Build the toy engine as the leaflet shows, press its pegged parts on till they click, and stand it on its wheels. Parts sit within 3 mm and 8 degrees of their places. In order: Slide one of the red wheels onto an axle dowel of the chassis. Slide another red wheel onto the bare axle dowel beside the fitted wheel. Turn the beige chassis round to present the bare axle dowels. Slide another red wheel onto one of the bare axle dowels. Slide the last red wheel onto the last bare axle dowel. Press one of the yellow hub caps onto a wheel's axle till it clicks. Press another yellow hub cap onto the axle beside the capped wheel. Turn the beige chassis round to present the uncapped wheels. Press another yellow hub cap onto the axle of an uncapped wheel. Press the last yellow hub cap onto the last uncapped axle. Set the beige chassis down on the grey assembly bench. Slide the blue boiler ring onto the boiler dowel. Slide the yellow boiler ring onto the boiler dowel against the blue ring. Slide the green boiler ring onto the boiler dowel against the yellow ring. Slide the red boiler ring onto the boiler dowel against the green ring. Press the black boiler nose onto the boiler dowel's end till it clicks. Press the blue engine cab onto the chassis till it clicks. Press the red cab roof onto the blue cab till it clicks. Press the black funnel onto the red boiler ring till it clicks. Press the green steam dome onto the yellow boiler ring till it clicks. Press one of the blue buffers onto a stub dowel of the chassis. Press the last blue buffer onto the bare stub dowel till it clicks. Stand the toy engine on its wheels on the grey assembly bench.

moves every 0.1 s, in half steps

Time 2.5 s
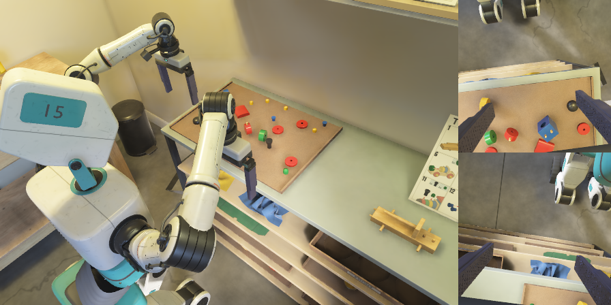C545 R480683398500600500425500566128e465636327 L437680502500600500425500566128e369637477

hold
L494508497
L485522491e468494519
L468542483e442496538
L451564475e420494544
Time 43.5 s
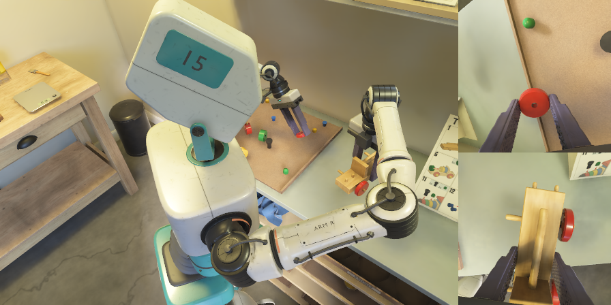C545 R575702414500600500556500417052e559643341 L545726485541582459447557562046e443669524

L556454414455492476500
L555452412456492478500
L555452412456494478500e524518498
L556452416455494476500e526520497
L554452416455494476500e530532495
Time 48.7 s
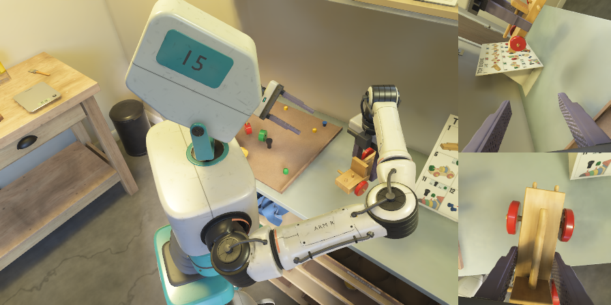C545 R575702414500600500556500417052e559643341 L541700475580542458443576468074e414663518

L415520595501476532500e417488454
L413522595501476532500
L413522595499476534500
L413524595499476534500
L411524595499476534500
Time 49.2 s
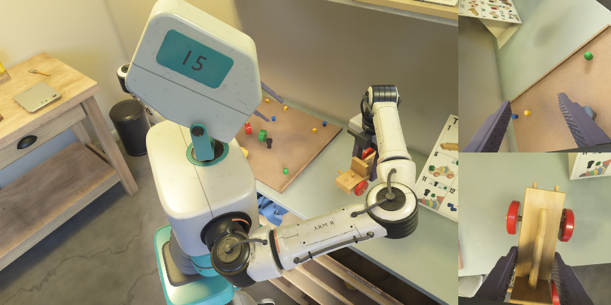C545 R575702414500600500556500417052e559643341 L517705501571566476432556452074e395658505

L409522596501476534500e473484473
L409522594501476534500
L409524594499476534500
L409524596499476534500
L411528591501476532500
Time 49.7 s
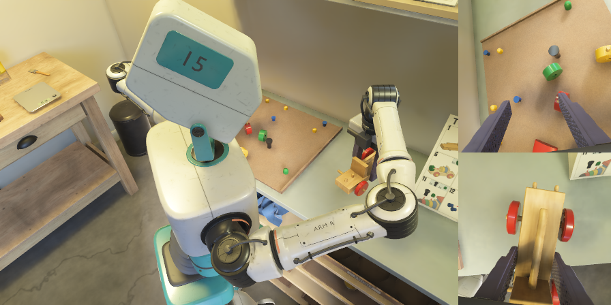C545 R575701414500600500556500417052e559643341 L492712527551585490431534436074e390653499

L411532589501476532500e509486505
L411536589501476532500
L412538587501476532500
L414538585499476532500
L414538585499476532500
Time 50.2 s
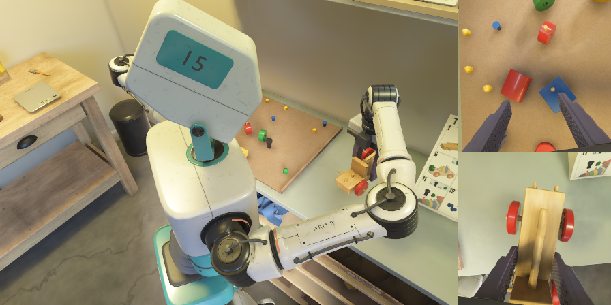C545 R575702414500600500556500417052e559643341 L467721550525597498441514420074e394648502

L414540585501478532500
L418540581501478530500
L432544565502482524500
L452550547502488518500
L474544525501494510500
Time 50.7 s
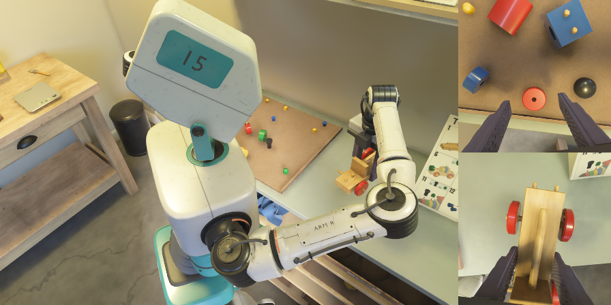C545 R575702414500600500556500417052e559643341 L446733569501600499455500411074e403649510

L495532509
L500516502
hold
hold
hold
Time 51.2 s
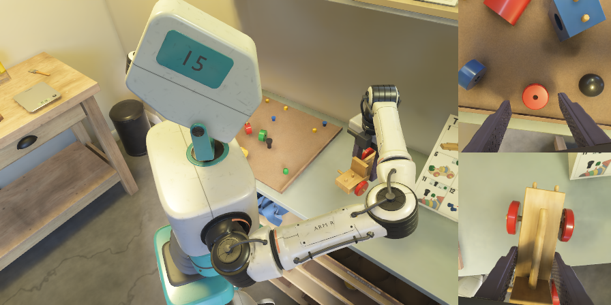C545 R575702414500600500556500417052e559643341 L446738571500600500455500410074e404650511

L500506498
L500514498
L500524498e500510502
L502532498
L500532498
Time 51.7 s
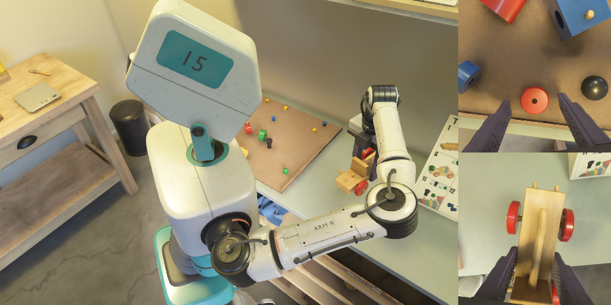C545 R575702414500600500556500417052e559643341 L446743570500600500455500411074e405652511

L500526500502500502500
L500516500
L500508500500500500500
hold
hold
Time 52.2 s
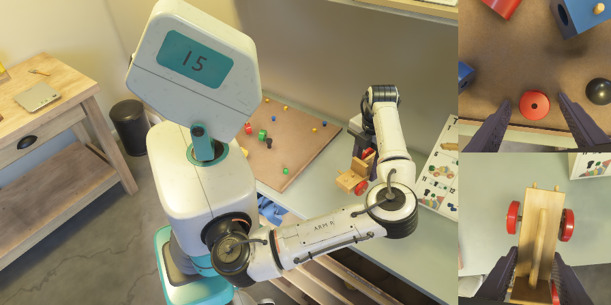C545 R575702414500600500556500417052e559643341 L446747570500600500455500411074e406652512

L500500500500500500460
L500500500500500500460
L500502500500500500460
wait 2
L500498500500500500460
L500498500500500500490
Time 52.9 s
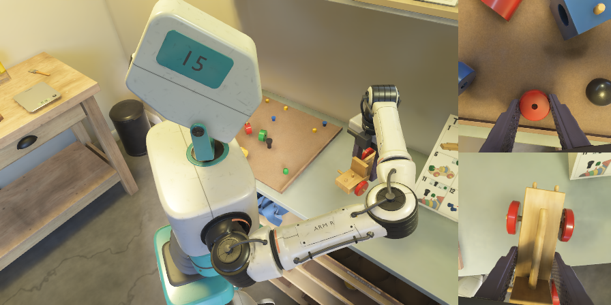C545 R575702414500600500556500417052e559643341 L446747570500600500455500411046e406653512

L500500500500500500490
L500500500500500500490
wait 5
L498492500
L500478498
L503458494
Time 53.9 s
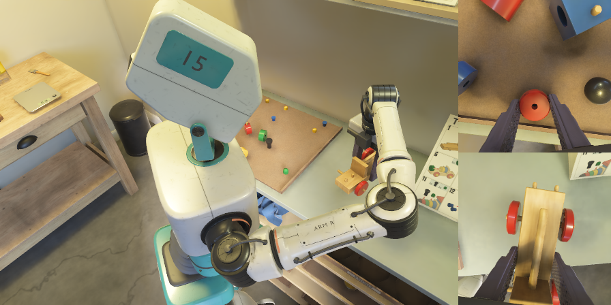C545 R575702414500600500556500417052e559643341 L446745570500600500455500411046e405652512

L509442487496500498500
L523438468489498495500
L541442444483498492500
L554450420479496490500e489500493
L563458407475496488500e491504495
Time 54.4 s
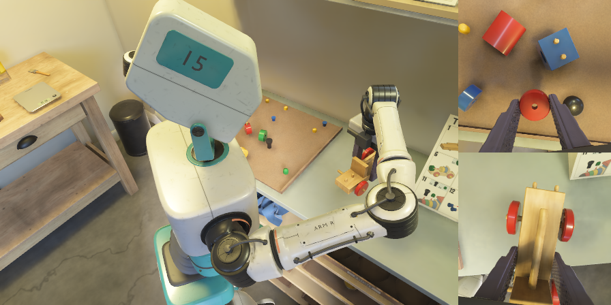C545 R575702414500600500556500417052e559643341 L454729558505599490457493410046e402649509

L567462405473496487500e498506500
L569462403473496487500
L569460403473496487500
L569460403473496487500
L570464400471496487500
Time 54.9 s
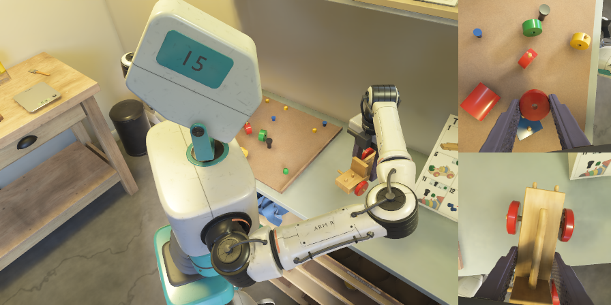C545 R575702414500600500556500417052e559643341 L473718531518592466458476412046e401650509

L570470400471496487500
L572474400470496485500
L572474400470496485500
L572476398472496485500e511520511
L574478398472496485500
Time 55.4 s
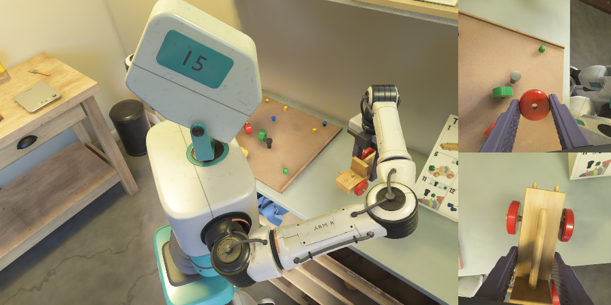C545 R575701414500600500556500417052e559643341 L493710503530577444457459420046e404653511

L574476400470496485500
L572476400470494485500
L572476400472494485500
L573476402472496485500
L573478402471496487500
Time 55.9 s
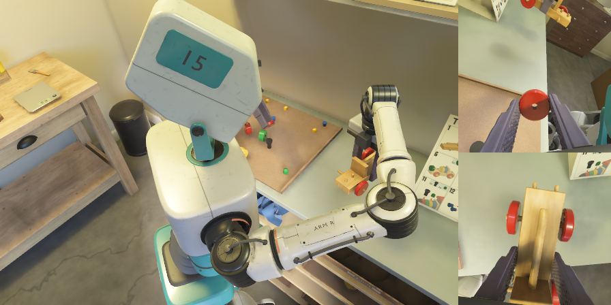C545 R575702414500600500556500417052e559643341 L514703475542555428453445431046e411658516

L573482402471494487500
L571488404472494485500
L571494404472494485500
L571496404472494485500
L571498406473494487500
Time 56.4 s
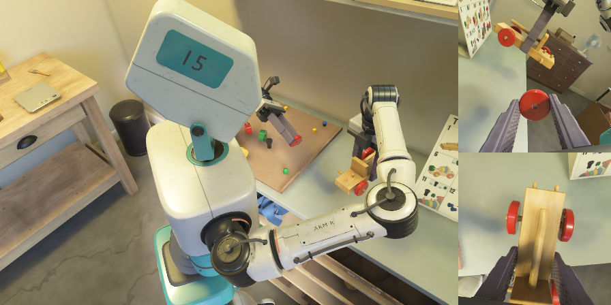C545 R575702414500600500556500417052e559643341 L534700448550528418447434446046e429667523

L571498406473494487500
L569500409475494486500
L566500415479494488500
L559500424481494490500e580570480
L543502443e558548482
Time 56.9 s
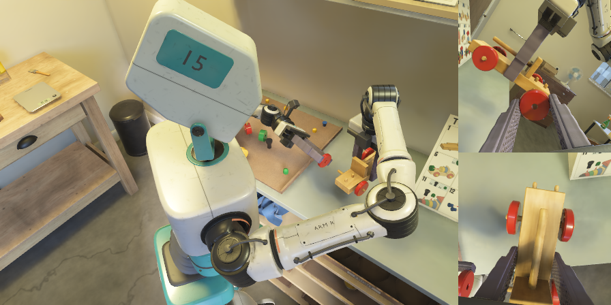C545 R575702414500600500556500417052e559643341 L552699424555502416441429460046e453686521

L527504467496498498500e535530486
L513504485e515516492
L504502496e506504497
hold
hold
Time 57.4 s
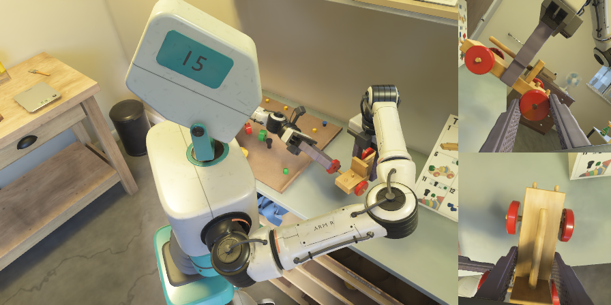C545 R575702414500600500556500417052e559643341 L555699419555500417441429461046e458690520

hold
L502500498
L506500495
L507500493502498500500
L507500493
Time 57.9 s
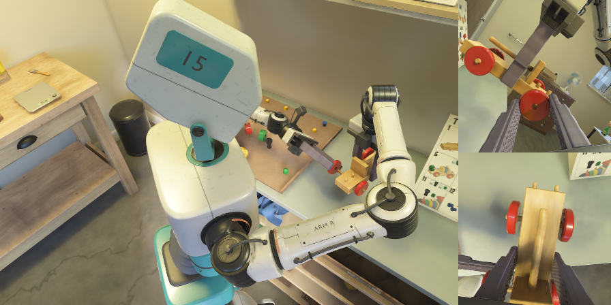C545 R575702414500600500556500417052e559643341 L556699418556501417441429460046e459690519

L505500491
L505500491
L507500491
L507500491
L505500489
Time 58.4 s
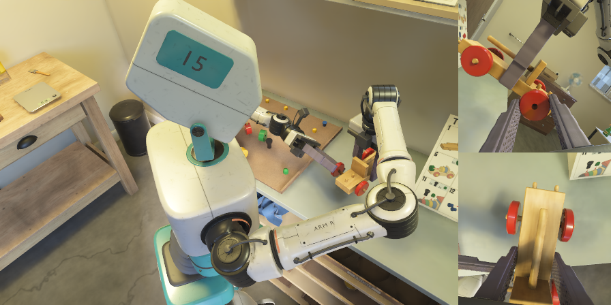C545 R575702414500600500556500417052e559643341 L558699416556501417442429460046e462690519

L507500489
L505500491
L505500491
L505500491
L503500494500500500510
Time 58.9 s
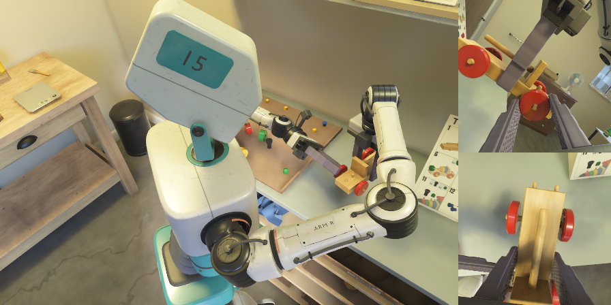C545 R575702414500600500556500417052e559643341 L560699413556501417442429460046e465691518

L502500498
L502500498
hold
hold
hold
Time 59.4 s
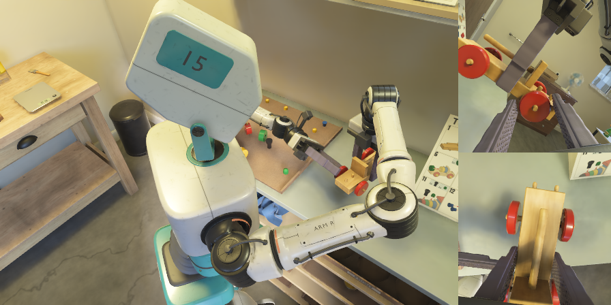C545 R575702414500600500556500417052e559643341 L560699413556501417442429460056e465691517

hold
hold
hold
hold
hold
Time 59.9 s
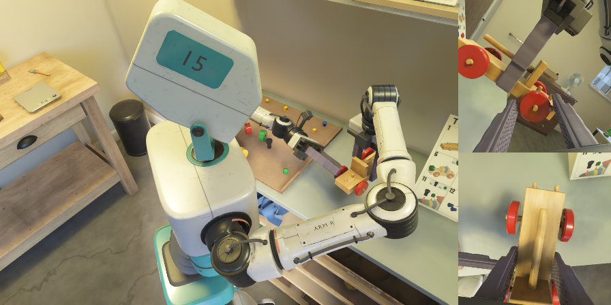C545 R575702414500600500556500417052e559643341 L560699413556501417442429460056e465691517

hold
hold
hold
hold
hold
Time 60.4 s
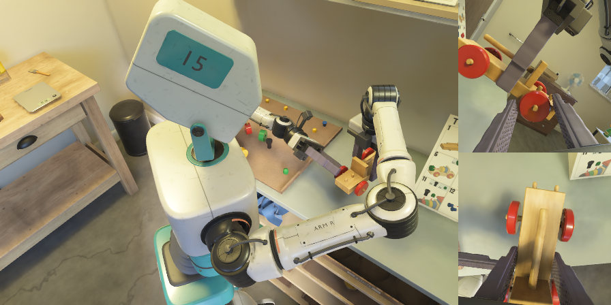C545 R575702414500600500556500417052e559643341 L560699413556501417442429460056e465691517

L495498507
L491500515500500500488
L489506531504500504500
L489514547511498509500
L495524567520498518500
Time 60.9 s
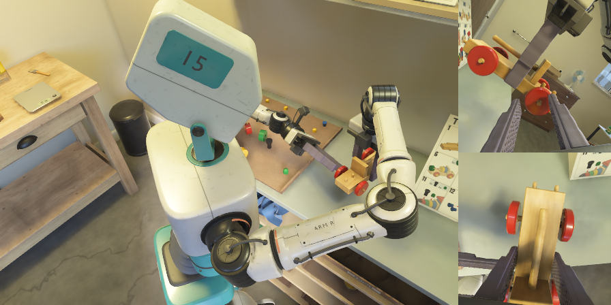C545 R575702414500600500556500417052e559643341 L558701420556506418444429457044e460686520

L502536582529496525500e480412522
L509542592533494529500e480422516
L508546596535494531500e489428509
L508546600537494532500
L508544600537494532500
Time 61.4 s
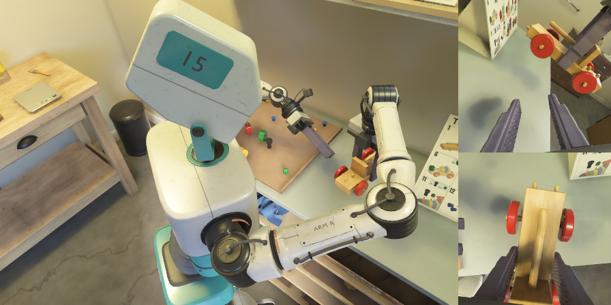C545 R575702414500600500556500417052e559643341 L559712445553545428466434433044e456665524

L508542600537494532500
L506542602537492532500
L506542602537492532500
L504540600537494530500
L504540600537494530500
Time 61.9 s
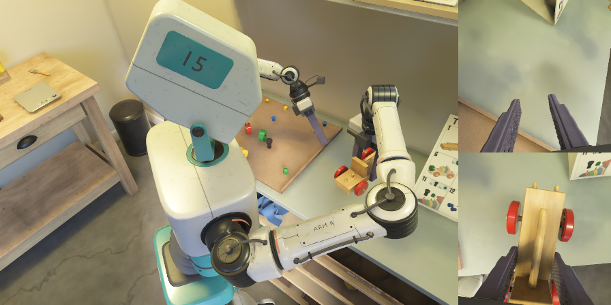C545 R575702414500600500556500417052e559643341 L560724474538580454488454412044e463655522

L502540600537494532500e556466478
L502536600537494532500
L502534600537494530500
L502534596535494529500
L501532588533496527500
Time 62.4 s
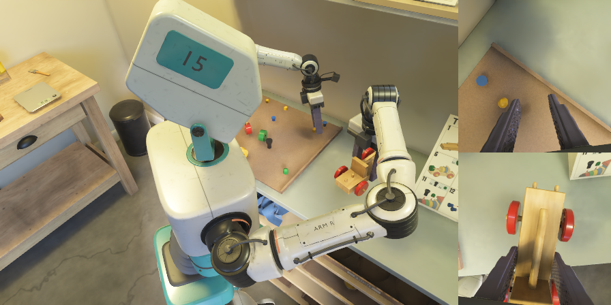C545 R575702414500600500556500417052e559643341 L560734502512598486504486401044e480649515

L501524566526498521500e552512475
L502516540518498514500
L500508518
hold
L500500500
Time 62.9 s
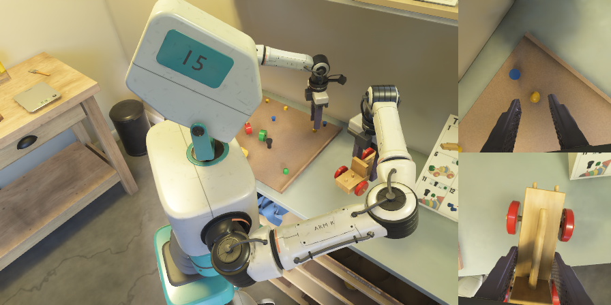C545 R575702414500600500556500417052e559643341 L560738513500600500506500400044e487651511

L502500498500500500500
hold
L500502498
L500506500
L500514500
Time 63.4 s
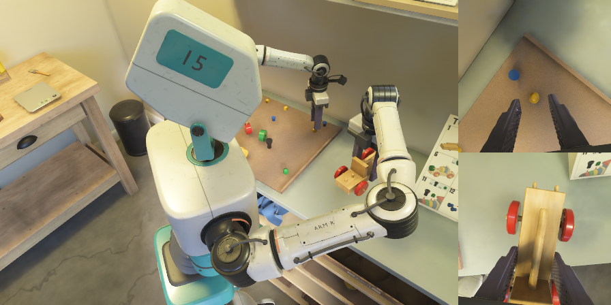C545 R575702414500600500556500417052e559643341 L560738513500600500506500400044e488651511

L500524500
L500532500
L500532500
L498526500
L500516500
